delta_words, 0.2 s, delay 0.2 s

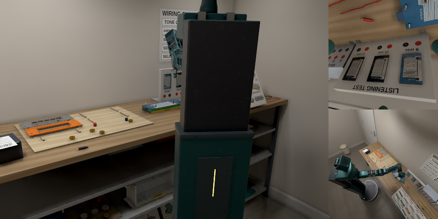R 125 255 1701, 4 86 51, -98 -6 18, 146, tips 0 -81 152, 70 41 152, -70 41 152. Base. Camera 503, 1 29 96, 100 -2 0

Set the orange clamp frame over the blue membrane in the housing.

R left 6 down 42 near 16 tipnear 12 ccw 28 tipright 14 close 1i500500500m500500500 B500500500
